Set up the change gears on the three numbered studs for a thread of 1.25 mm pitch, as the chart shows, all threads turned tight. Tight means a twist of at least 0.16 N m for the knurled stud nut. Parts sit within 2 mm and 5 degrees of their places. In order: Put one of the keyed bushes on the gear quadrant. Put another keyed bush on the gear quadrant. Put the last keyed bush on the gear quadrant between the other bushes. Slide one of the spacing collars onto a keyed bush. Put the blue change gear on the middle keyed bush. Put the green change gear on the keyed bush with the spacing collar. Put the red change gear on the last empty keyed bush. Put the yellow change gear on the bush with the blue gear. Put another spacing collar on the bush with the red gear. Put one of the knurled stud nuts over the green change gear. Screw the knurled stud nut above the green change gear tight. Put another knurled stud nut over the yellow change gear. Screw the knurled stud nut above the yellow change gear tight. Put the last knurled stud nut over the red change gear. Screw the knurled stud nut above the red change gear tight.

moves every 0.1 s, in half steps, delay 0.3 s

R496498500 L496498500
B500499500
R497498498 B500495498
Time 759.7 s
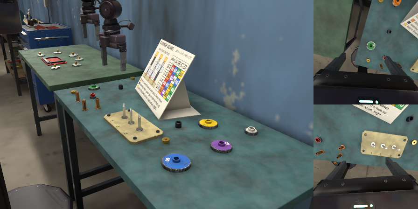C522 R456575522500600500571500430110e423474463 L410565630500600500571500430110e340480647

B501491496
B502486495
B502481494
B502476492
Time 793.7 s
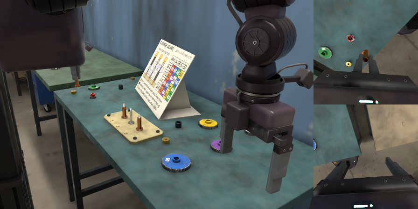C522 R538575353500600500539500408110e486474311 L404600568501600500455500411015e353502524

L554500446500588500500e520500524
L555498444498586499500e525500529
Re501506498 L555498444498586499500e531504533
L557498445498586499500e535504535
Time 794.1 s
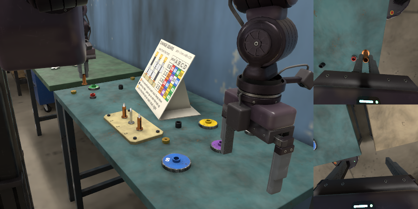C522 R539576353499600500539500408110e487474311 L417596556499600500410499457015e357495529

L557500445500586500500e544510539
L556498447501586498500
L554500446500586500500
L556498447500586500500
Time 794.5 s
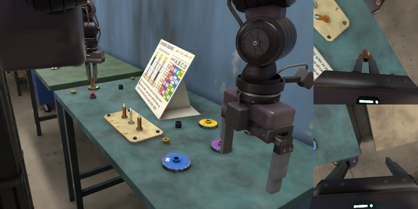C522 R538575353500600500539500408110e486474311 L429596544499600500403500523015e364496536

L557500445498586499500
L556498447498586499500
L554498446500586500500
L557498445501586498500e593516531
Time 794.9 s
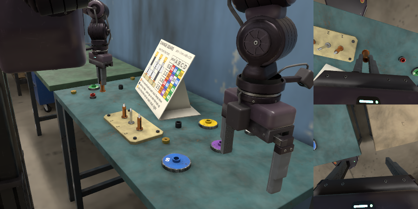C522 R538575353500600500539500408110e486474311 L442596532499600500439499579015e376498545

L557500445500588500500e598510527
L557498448500588500500e601508519
L554500446500586500500
L553498448498582499500
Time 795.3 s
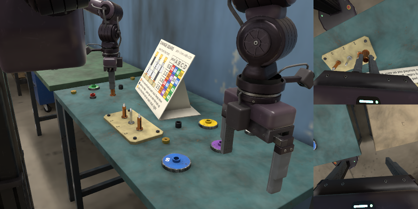C522 R538575353500600500539500408110e486474311 L455596519500600500501500600015e394503552

L548500452498576499500e588498497
L532510466501556498500e571492494
L518520483501532498500e542506493
L507514492498514499500e516508496
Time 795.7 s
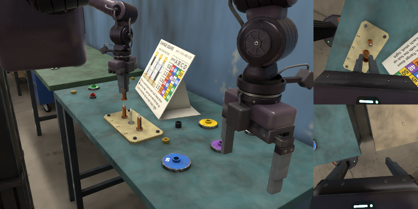C522 R539575353500600500539500408110e486474311 L468596507500600500563500577015e416505554

hold
hold
hold
L497500501
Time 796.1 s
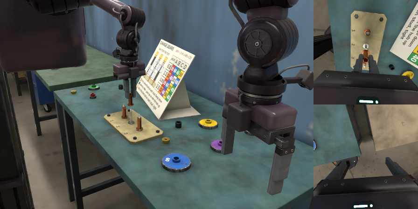C522 R539576353500600500539500408110e486474311 L473599502500600500583500555015e427505553

hold
L497508501
L497520501
L497528501502500501500
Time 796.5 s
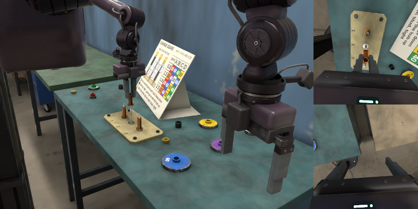C522 R539575353500600500539500408110e486474311 L473599502500600500583500556015e426505553

L497530501
L497522501
hold
hold
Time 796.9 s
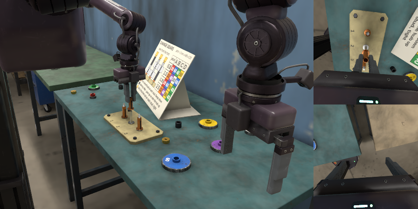C522 R538575353500600500539500408110e486474311 L473604502500600501583500555015e427507553

hold
hold
hold
hold
hold
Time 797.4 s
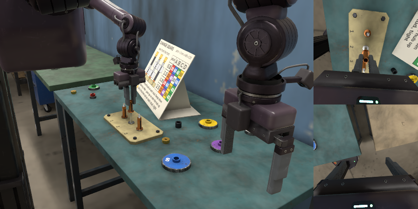C522 R539575353500600500539500408110e486474311 L473606503500600501583500556015e428508553

L497514501
L497528501
L497534501
L497536501
L497534501
L497528501
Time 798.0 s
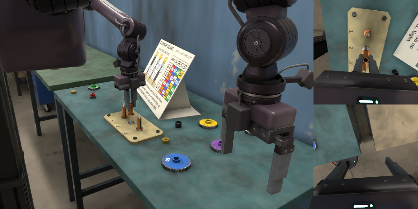C522 R539575353500600500539500408110e486474311 L473610503500600501583500556015e429510552

L497516501
hold
hold
L498498499500500500514
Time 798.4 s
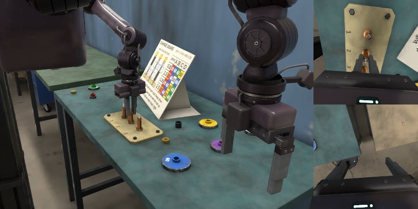C522 R539575353500600500539500408110e486474311 L473617503500600501583500556015e430513551

hold
hold
hold
L497500501
hold
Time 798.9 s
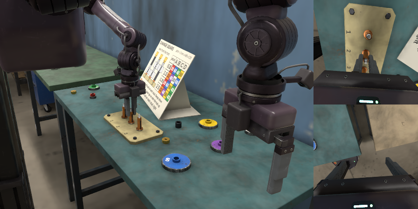C522 R539575353500600500539500408110e486474311 L473617503500600501583500556016e430513551

hold
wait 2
L497472501
L504446500498500499503
L533436499
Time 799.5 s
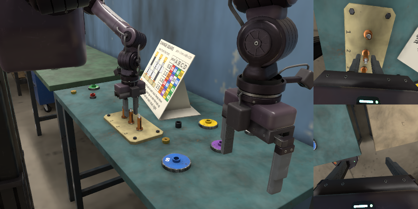C522 R539575353500600500539500408110e486474311 L473617502500600501583500556029e430513551

L567440498500500500508e553474490
L597464498e581480479
L616488498500500500507
L623500498
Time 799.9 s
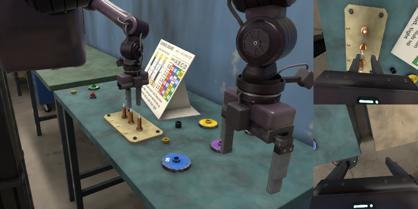C522 R538575353500600500539500408110e486474311 L478606502500600500583500556029e430510552

L619504497500500500504
L600524498
L578548498501502498500
L545554499
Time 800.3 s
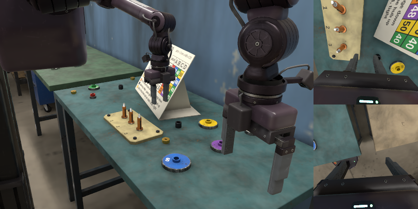C522 R539576353499600500539500408110e486474311 L505604502500600500583500556046e448508545

L515546502
L500528504
hold
hold
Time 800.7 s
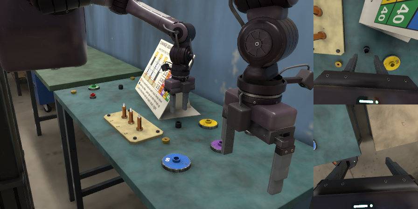C522 R539576353499600500539500408110e486473311 L520613501499600500584501555045e462512535

hold
L497522501500504500500
L496544502500508500500
L496548502500506500500
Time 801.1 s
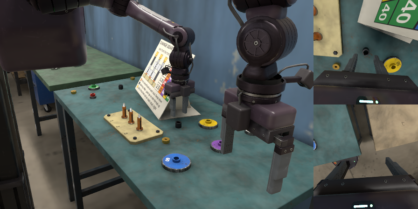C522 R538575353500600500539500408110e486473311 L520616501500600500584500555045e462514534

L496538502
L496522502
hold
hold
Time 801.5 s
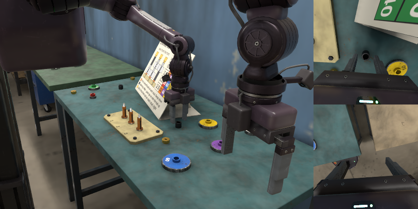C522 R539575353500600500539500408110e486474311 L520624501500600500586500552045e464517532

L497498501500500500460
L497498501500500500460
L498498499498500499460
hold
L497498501500500500466
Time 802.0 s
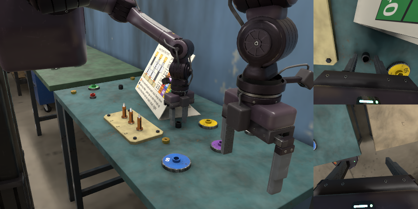C522 R539575353500600500539500408110e486474311 L520626501499600500586500552045e464519531

hold
hold
hold
hold
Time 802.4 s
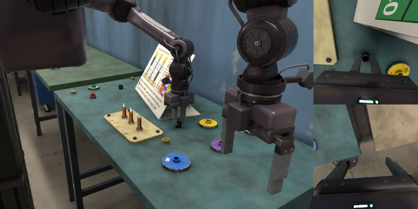C522 R539575353500600500539500408110e486474311 L520626501500600500586500552024e464519532

hold
L497474501
L497446501
L493416500
L484400495500496500500
L454408486500486500500
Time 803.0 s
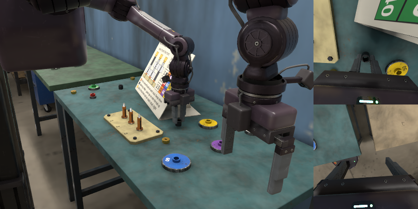C522 R539575353499600500539500408110e486474311 L520622501500600500586500552024e463518532

L424432475500478500500e463460534
L400462468500470500500e465470528
L387488462499466502500e461488525
L389500463499466502500e466490521
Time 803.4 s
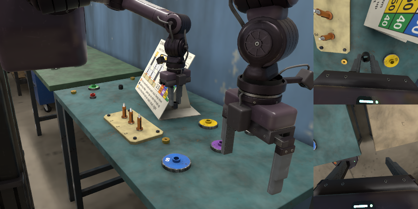C522 R539576353499600500539500408110e486473311 L513603499501600500582499558024e458509539

L399502466499470502500e476490513
L428512475499478502500e484508507
L461522488500488500500e496514500
L482516496500494500500e498512499
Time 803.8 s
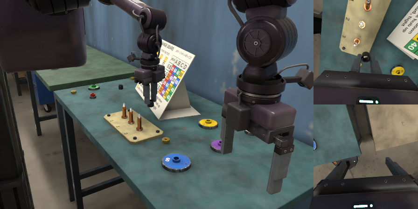C522 R538575353500600500539500408110e486474311 L490600491500600500565499576024e450504545

Le501502498
hold
hold
hold
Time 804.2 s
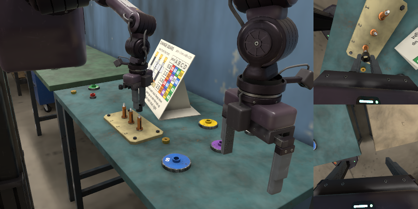C522 R539575353500600500539500408110e486474311 L482603488500600500558500582024e447506546

hold
hold
hold
hold
L496512502
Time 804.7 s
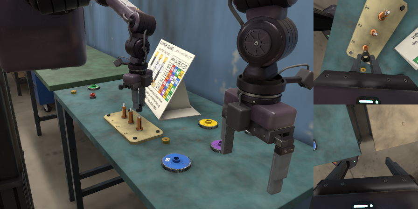C522 R539575353500600500539500408110e486474311 L482603488500600500558500581024e447505546

L496524502
L497528501
L497526501
L497522501
L497518501
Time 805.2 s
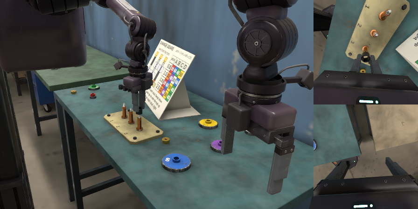C522 R539575353500600500539500408110e486474311 L482607489500600500558500581024e447507546

L497516501
L497516501
hold
hold
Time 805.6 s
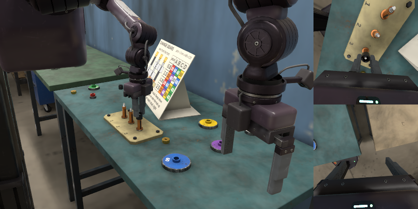C522 R539575353500600500539500408110e486474311 L482612489500600500558500581024e448510545

hold
L497514501
L497530501
L499532502
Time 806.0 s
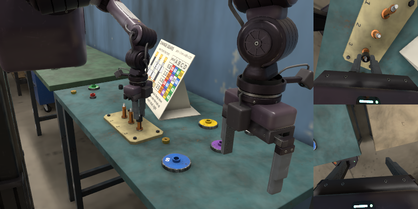C522 R539575353500600500539500408110e486474311 L482613488500600500558500581024e448511545

L497528501
L497516501
hold
hold
